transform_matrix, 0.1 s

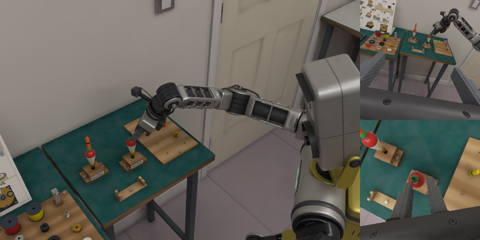R 618 -62 139, 52 4 -85, 6 -100 0, 24. L 159 374 322, 82 -53 -23, -54 -84 1, 110. Base. Camera 205 754 998, 23 -71 -66, -95 -32 1
right matrix: 0.850 0.060 0.523 0.618 0.049 -0.998 0.035 -0.062 0.524 -0.004 -0.852 0.139; gripper: 0.024
left matrix: 0.194 -0.540 0.819 0.159 -0.116 -0.841 -0.528 0.374 0.974 0.007 -0.226 0.322; gripper: 0.110
base: 0.000 0.000 0.000

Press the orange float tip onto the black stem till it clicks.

right matrix: 0.832 0.043 0.553 0.602 0.038 -0.999 0.020 -0.098 0.553 0.004 -0.833 0.132
left matrix: 0.194 -0.540 0.819 0.160 -0.117 -0.842 -0.527 0.374 0.974 0.007 -0.226 0.322
